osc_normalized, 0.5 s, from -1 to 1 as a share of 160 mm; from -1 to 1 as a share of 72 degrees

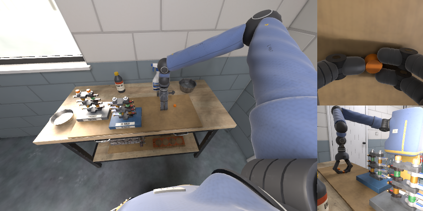R 718 -220 13, 0 1 -100, -99 17 0, 13, tips 0 -17 156, 15 18 159, -15 18 159. Base. Head -15 45. Camera 135 -27 655, 67 -18 -72, -26 -97 0

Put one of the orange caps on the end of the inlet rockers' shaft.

[-0.018, 0.110, 0.391, 0.000, 0.000, 0.000, 1.00, 0.000, 0.000, 0.000, 0.000, 0.000, 0.000, 0.000, 0.000, 0.000, 0.000, 0.000, 0.000, 0.000, 0.000]
